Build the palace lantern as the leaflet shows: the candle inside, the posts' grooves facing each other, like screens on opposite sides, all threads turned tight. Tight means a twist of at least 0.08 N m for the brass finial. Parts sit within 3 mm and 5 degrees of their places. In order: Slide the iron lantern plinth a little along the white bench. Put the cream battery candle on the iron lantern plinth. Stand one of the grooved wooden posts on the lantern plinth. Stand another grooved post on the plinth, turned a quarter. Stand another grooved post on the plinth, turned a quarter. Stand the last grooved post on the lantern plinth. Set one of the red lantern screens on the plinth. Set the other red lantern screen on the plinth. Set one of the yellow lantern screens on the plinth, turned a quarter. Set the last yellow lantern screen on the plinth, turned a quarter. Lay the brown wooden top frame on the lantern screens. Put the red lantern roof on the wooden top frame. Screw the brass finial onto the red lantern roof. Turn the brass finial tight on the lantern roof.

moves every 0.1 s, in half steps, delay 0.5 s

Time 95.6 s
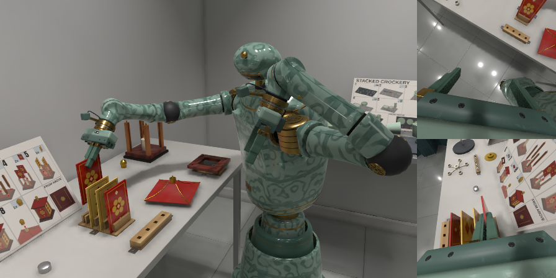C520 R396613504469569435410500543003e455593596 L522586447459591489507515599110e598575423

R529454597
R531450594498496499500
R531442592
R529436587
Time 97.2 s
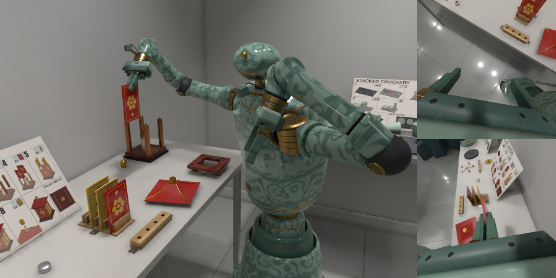C520 R419565576472567432408500538003e468577654 L522585447459591489507515599110e597575423

R524466594
R522494600
R517530596501502498500
R512560587503504500500
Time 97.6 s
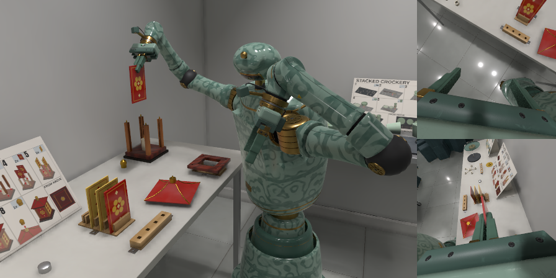C520 R425549592473566430407501537003e474569659 L522585447459591489507515599110e597575423

R507578576504504498500
R506586570504504498500
R506588565504504498500
R507588563503504500500
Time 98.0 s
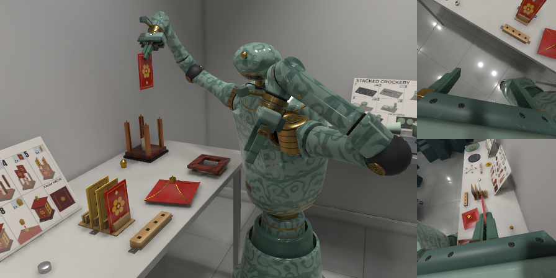C520 R430541610473566430407501537003e481565665 L522585447459591489507515599110e597575423

R507586566503504500500
R508582569503504500500
R508568572504504498500
R511550571
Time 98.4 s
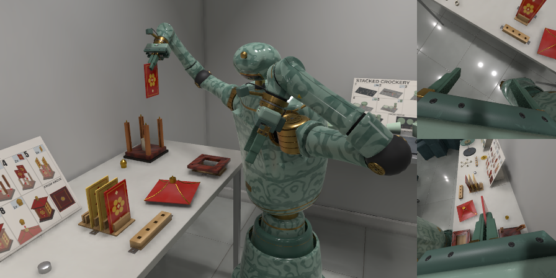C520 R432556627471567432408501540003e492575676 L522585447459591489507515599110e597575423

R512528560
R512510547
R508500529
R503500515
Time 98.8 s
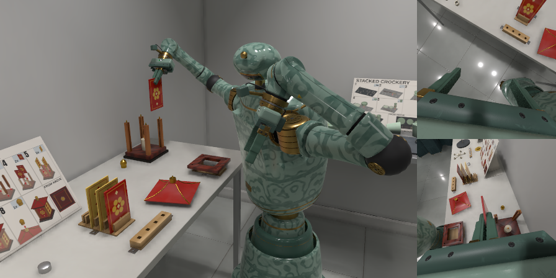C520 R433572639469568434409500542003e506582683 L522585447459591489507515599110e597575423

hold
hold
hold
hold
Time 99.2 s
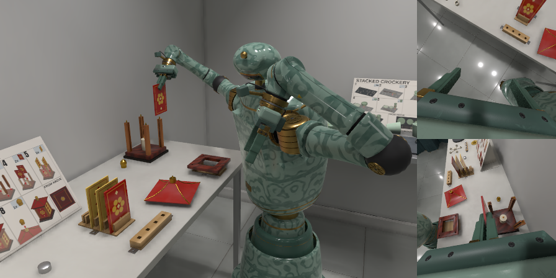C520 R436581653469569435410501544003e513583685 L522585447459590489507515599110e597575423

R500498500
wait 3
R492500481
R481500463
R471502445
R468502440
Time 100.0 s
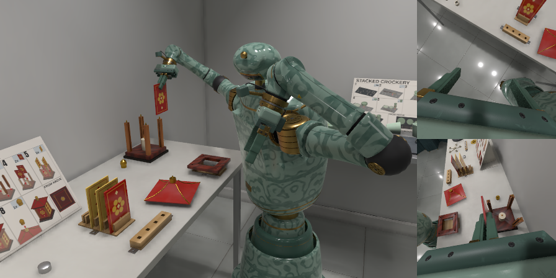C520 R436581655469570435410501544003e513583685 L522585447459591489507515599110e597575423

R471506442
R476510452
R485516471
R494522488
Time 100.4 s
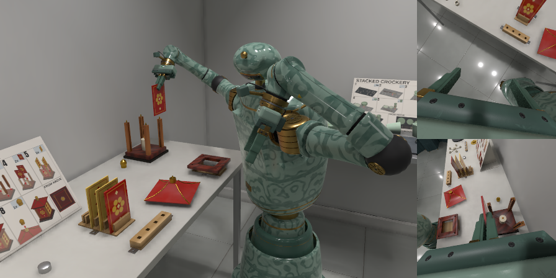C520 R434581652469570435410501544003e511582685 L522585447459590489507515599110e597575423

R500522497
R502516501
R502512501
R500512500
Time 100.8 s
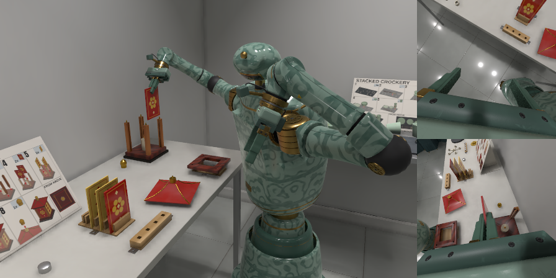C520 R427583639469570435410501544003e506582683 L522585447459591489507515599110e597575423

R500514500
R500514500
hold
hold
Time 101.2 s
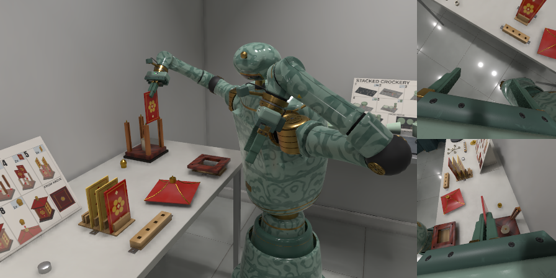C520 R427587639469570435410501544003e507583684 L522585447459591489507515599110e597575423

hold
R502518501
R502540501
R502560501
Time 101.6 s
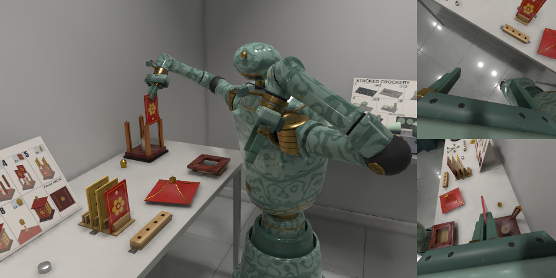C520 R427590638469570435410501544003e508583684 L522585447459591489507515599110e597575423

R501572498
R500580500
R502582501
R502578501
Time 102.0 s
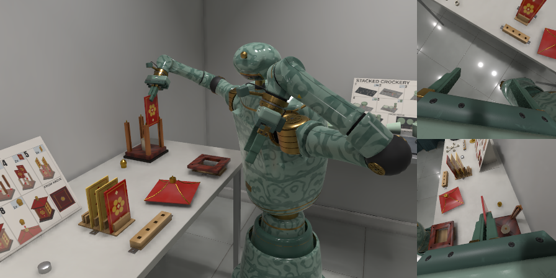C520 R427593639469570435410501544003e509583684 L522585447459591489507515599110e597575423

R502570501e508506503
R502554501e503510502
R500540500
R500526500
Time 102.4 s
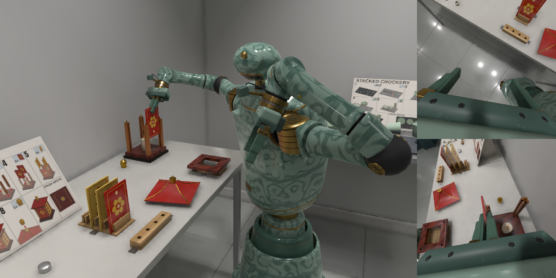C520 R427608638469570435410501544003e514583685 L522585447459591489507515599110e597575423

R503516500
R502510501
R502510501
R500506500
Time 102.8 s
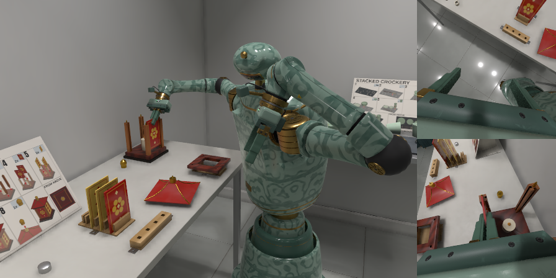C520 R427622639469570435410501544003e515585686 L522585447459591489507515599110e597575423

hold
hold
R500500500500500500500
hold
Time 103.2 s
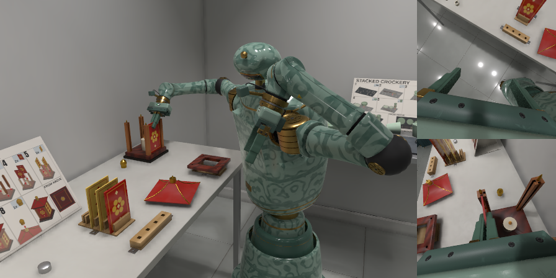C520 R427625639469570435410501544003e516585686 L522585447459590489507515599110e598575423

hold
hold
R500500500500500500519
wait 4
R504488508
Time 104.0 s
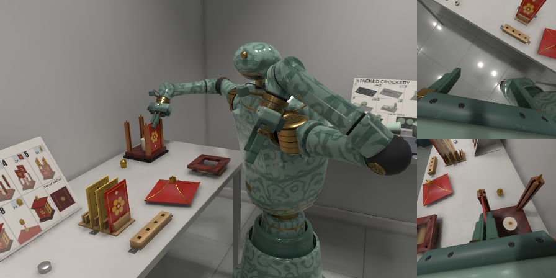C520 R427626639469569435410500544003e516585686 L522585447459590489507515599110e598575423

R509476517
R515458519503502500500
R520446513
R519452475504504498500
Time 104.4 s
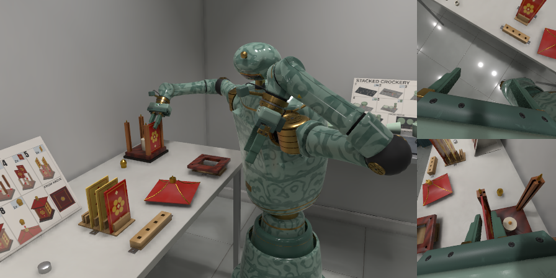C520 R427626639469569435410501544022e516585686 L522585447459591489507515599110e598575423

R516468429505504496500
R513482401506506495500
R509490393505506494500
R507494392504504495500
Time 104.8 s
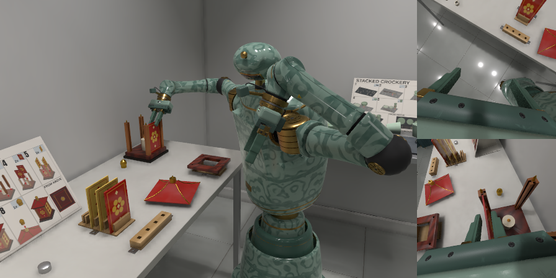C520 R429621641468570436410500544022e518584686 L522585447459591489507515599110e598575423

R504498392502502497500
R504500392502502497500
R502500393502502497500
R500500392
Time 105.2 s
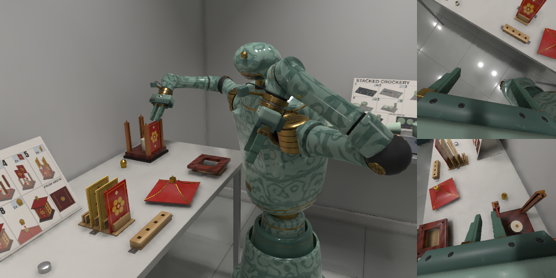C520 R432614630468573439412501547022e517584686 L522585447459591489507515599110e598575423

R497500392500500497500e417502457
R496500391500498497500e415496447
R493500391
R493504391500498497500
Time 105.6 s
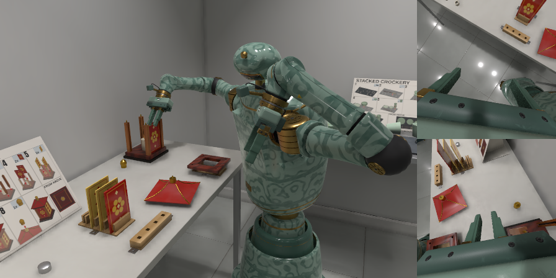C520 R433613607469576442413502549022e506584683 L522585447459591489507515599110e597575423

R492504393498496499500
R490504391498496499500
R489504393500496500500
R489504393500496500500
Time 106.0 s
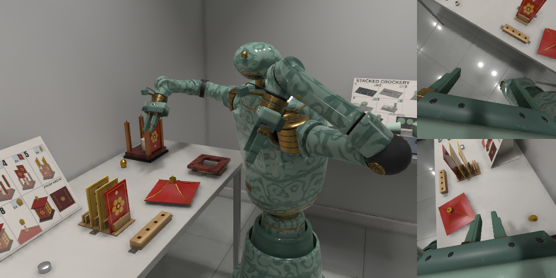C520 R432613585471577443413504549022e488585674 L522585447459591489507515599110e598575423

R489506393500496500500
R489508393502496501500
R489508393503496502500e460490401
R489508393503496502500
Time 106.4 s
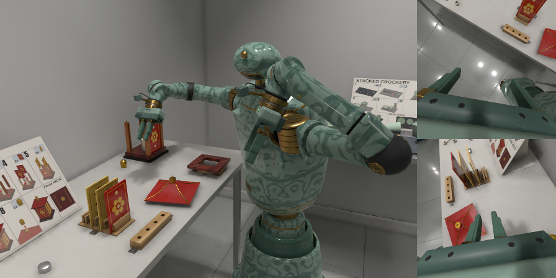C520 R430615562474577442412505547022e472586659 L522585447459591489507515599110e598575423

R489508393503498502500
R490508394503500502500
R492508396505500504500
R493506401506500502500
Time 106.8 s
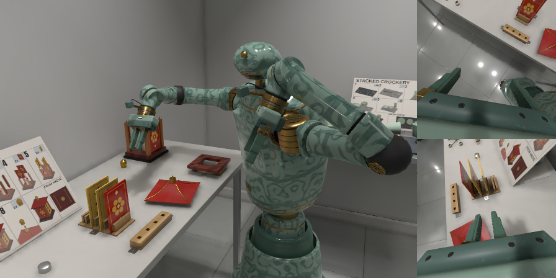C520 R427616539476578442410505544022e460586640 L522585447459591489507515599110e598575423

R493504411
R495502431502500501500
R497502448502500501500
R497500468
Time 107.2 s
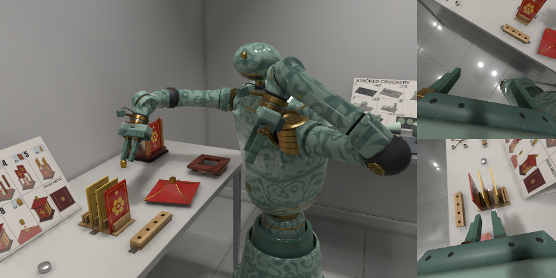C520 R425618517476579444410502543022e454584617 L522585447459591489507515599110e597575423

R498500483
hold
hold
hold
